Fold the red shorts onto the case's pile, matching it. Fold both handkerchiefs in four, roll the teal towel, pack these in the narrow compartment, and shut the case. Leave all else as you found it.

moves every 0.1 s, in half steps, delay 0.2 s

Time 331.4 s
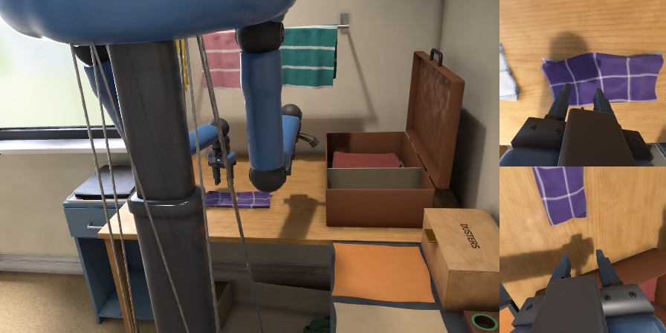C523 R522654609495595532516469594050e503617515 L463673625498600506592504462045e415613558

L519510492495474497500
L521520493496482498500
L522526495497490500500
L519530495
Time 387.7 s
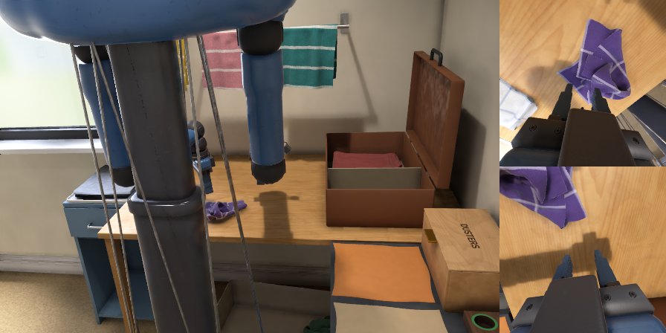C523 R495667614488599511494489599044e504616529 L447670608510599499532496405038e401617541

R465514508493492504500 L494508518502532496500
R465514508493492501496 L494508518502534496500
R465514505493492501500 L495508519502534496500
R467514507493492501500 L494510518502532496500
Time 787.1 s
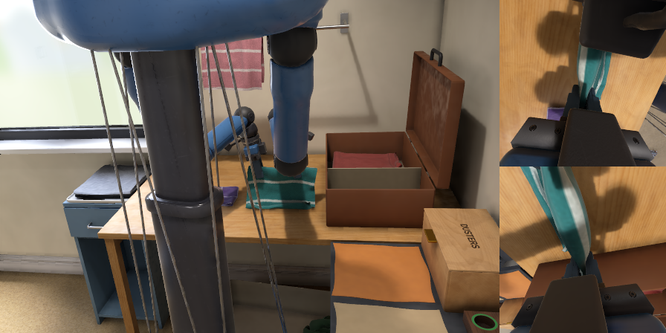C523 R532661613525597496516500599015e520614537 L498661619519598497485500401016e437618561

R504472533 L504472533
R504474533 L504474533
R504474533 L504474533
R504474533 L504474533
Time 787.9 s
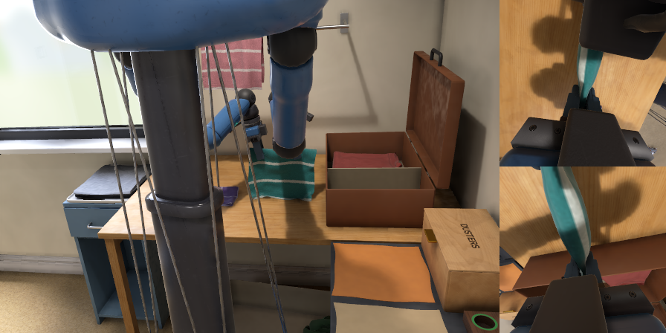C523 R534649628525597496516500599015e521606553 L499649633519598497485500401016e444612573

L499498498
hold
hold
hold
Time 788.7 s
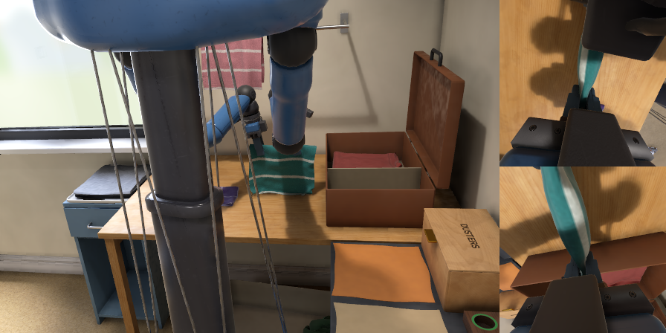C523 R534648630526597496516500599015e521606553 L500648635519598497485500401016e444612574

R498508486 L498508486
R495516473 L495518473500502497500
R495520465498498501500 L495520465
R495520465 L495518465
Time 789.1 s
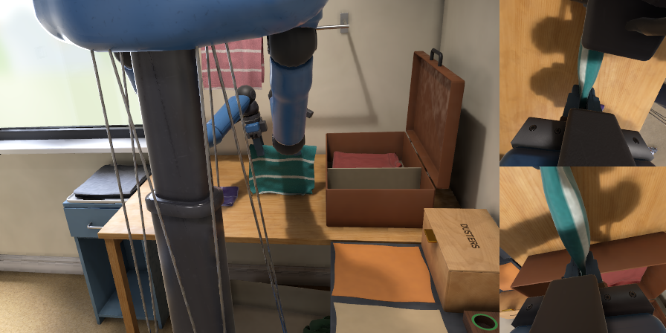C523 R534649628526597496516500599015e520608550 L499649633519598497485500401016e443613571

R494520468 L494518468
R494520471 L494520471
R495518473 L495520473
R495518473 L497518474
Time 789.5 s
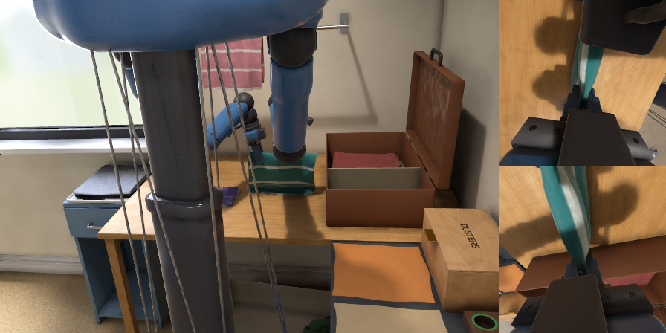C523 R533654621525597496515500599015e520611543 L498654626520598497484500401016e439616565

R495518473 L495518473
R495518473 L495518473
R495518473 L495518473
R494518474 L494518474
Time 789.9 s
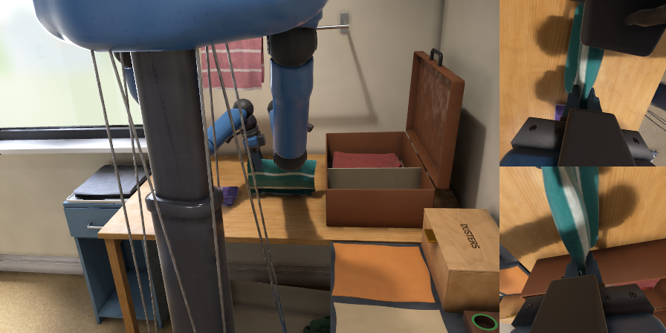C523 R532658614525597496515500599015e520614537 L497658620520598497484500401016e436618560

R495520473 L494520474
R497520474 L495520473
R495522473 L495520473
R494522471 L495522473
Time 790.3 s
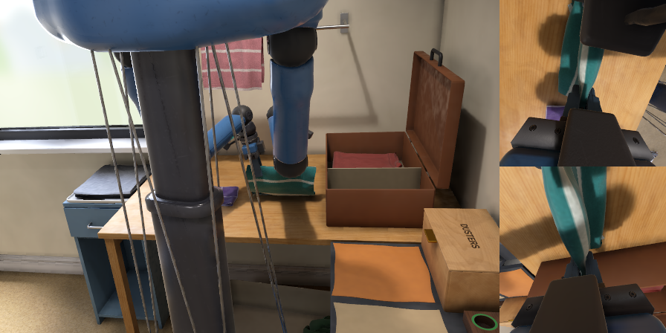C523 R531662609525597496515500599015e520617531 L496662614520598497484500401016e433619555

R494522471 L494522471
R496524470 L496524470
R496524470 L496524470
R494524471 L494524471
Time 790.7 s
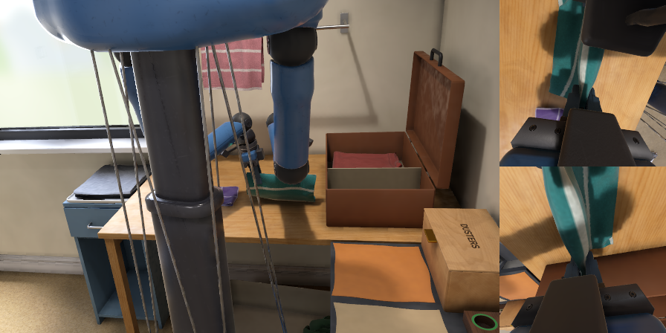C523 R530667602525597496515500599015e520619524 L495667608520598497484500401016e430620551

R494524471 L494524471
R495524473 L496524470
R497524471 L496524470
R496524470 L494524471
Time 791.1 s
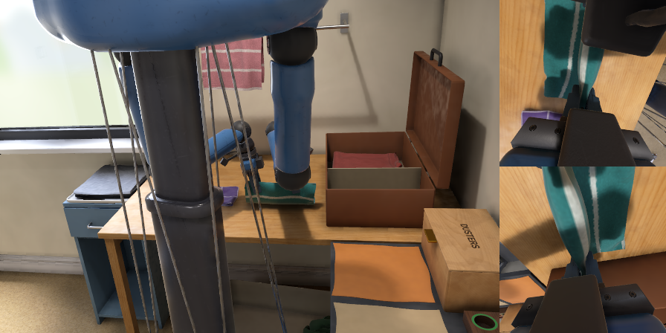C523 R529673596525597496515500599015e520620518 L494673601520598497484500401016e426621546

R494524471 L494522471
R494522471 L494522471
R494520471 L496522470
R496520470 L496522470
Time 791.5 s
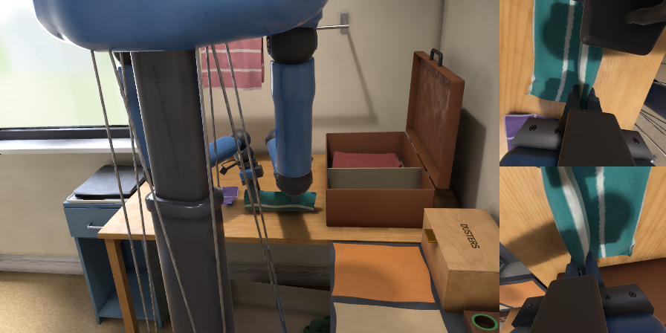C523 R528678589525597496515500599015e521621512 L493678595520598497484500401016e422621542

R496522470 L494522471
R494520471 L495520473
R496512483 L496512483
hold
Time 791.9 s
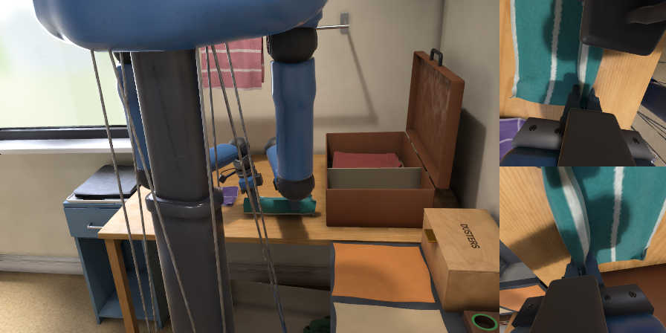C523 R527683583525597496515500599015e521621505 L492683588520598497484500401016e418621539

L500500500
hold
L500500500498500501500
R500502500493500501500 L502502499491500502500
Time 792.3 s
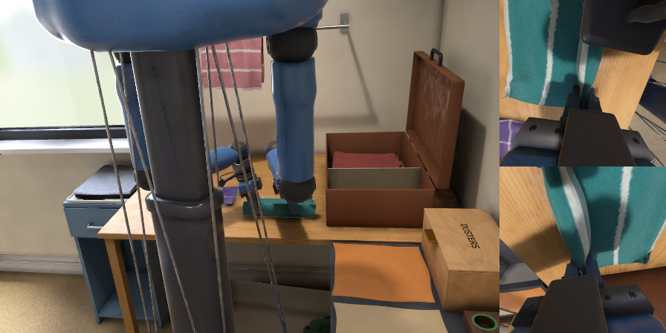C523 R526684581525597496515500599015e521621505 L492684587520598497484500401016e418621539

R500504497484502503500 L502504499485500504500
R500504500481502503500 L500504500483500504500
R500504500481500503500 L499504498483500504500
R500504497481500503500 L500504497483500504500
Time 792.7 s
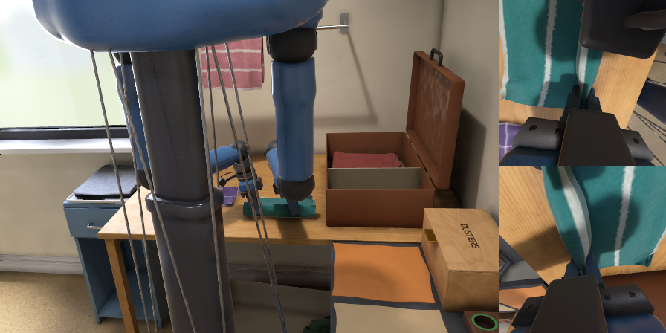C523 R526685581524596488516508598015e521621510 L492685587518598490484493402016e421621542

R500504497484500503500 L500504497483500504500
R499502498491500502500 L500500500488500502500
hold
hold
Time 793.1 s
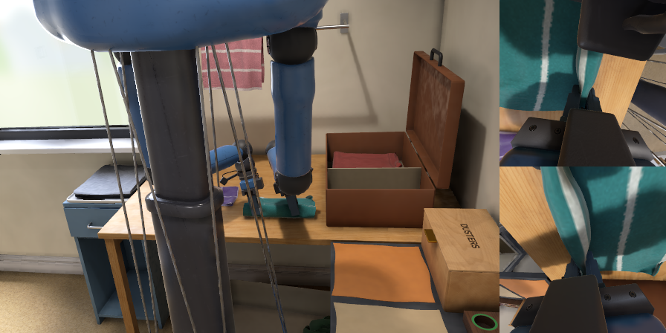C523 R526686581523595477515520597015e520620516 L492686586515596477485479403016e425621545

hold
R501500502 L500500500502500499500
R501500502500500500511 L498500501502500499510
R501500504 L500500503
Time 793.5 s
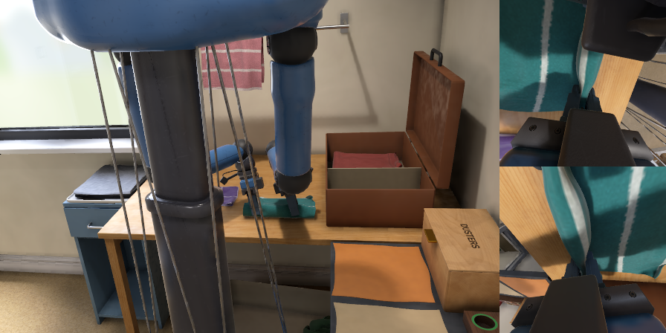C523 R526686581522594476515521597015e520620516 L492686586515596477485479403016e425621545

R501498504500500500516 L501500504501500502515
R501498504 L501498504503500500500
R502498506503500500513 L501498504502500499506
R501498507504500499500 L499498506502500499500
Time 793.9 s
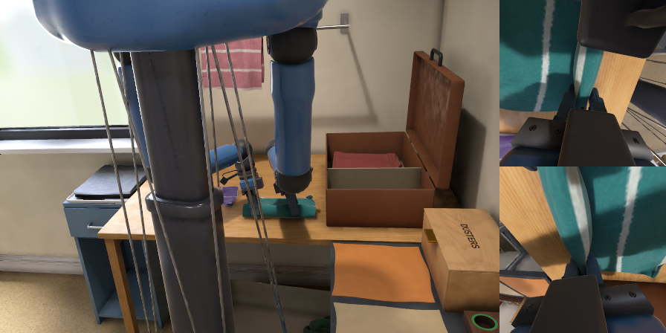C523 R526685582522594476515521597030e520620517 L492686587515596478485480403031e425621545

R499498506504500499505 L501498507504500499505
R501498504 L501498507
R501498504503500500506 L501498504503500500505
R501498507 L501498504503500500500
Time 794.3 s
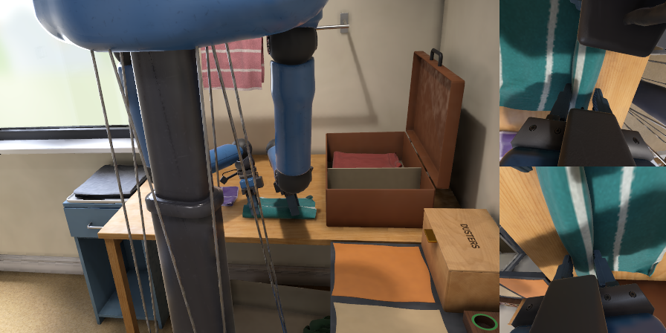C523 R527685583523595479515518597042e520620517 L492686588516597480484482403042e425621545

R501498507503500500505 L502496506503500500506
R502496506504500499500 L501496507504500499500
R501496504503500497505 L501496507504500499505
R499496506502500499500 L501496504
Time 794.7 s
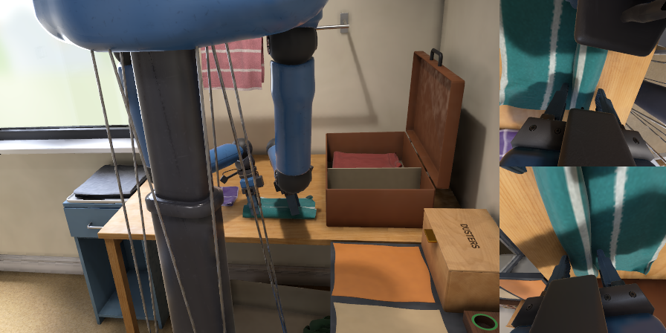C523 R527685585523595481515516597053e521620517 L492685590516597482485484402053e425621545

R499494506503500500500 L501494504503500500500
R501482504504500499500 L501482507504500499500
R501468504504500499500 L501468507504500499500
R502462506504500499500 L501462504504500499500
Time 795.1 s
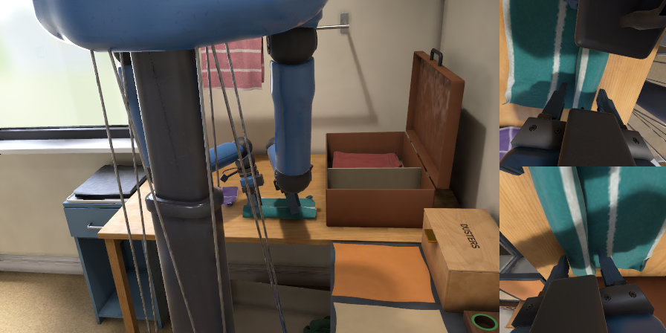C523 R527683586523596483516514598058e520620516 L492684591516597484484487402058e425621545

R502462506504500499503 L501462504504500499503
R499462506504500499500 L501464504504500499500
R499466506504500499500 L501466504
R501478504 L500478503503500500500
